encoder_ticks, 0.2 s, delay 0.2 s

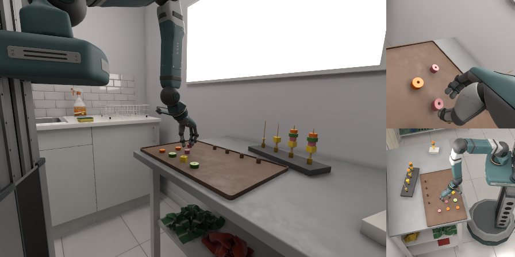R joints -25 59 123 -39 0, 460 201 58, 0 0 -100, 91 42 0, 31, tips 14 23 124, 23 70 125, 7 70 125. Torso joints 845. Base. Camera 185 -549 257, 37 92 -16, 93 -37 2
1767,2719,3450,1600,2049,31,14,23,124,23,70,125,7,70,125,845,0,0,2048

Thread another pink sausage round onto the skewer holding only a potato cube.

1761,2786,3404,1579,2049,22,15,28,124,23,66,125,7,65,125,845,0,0,2048
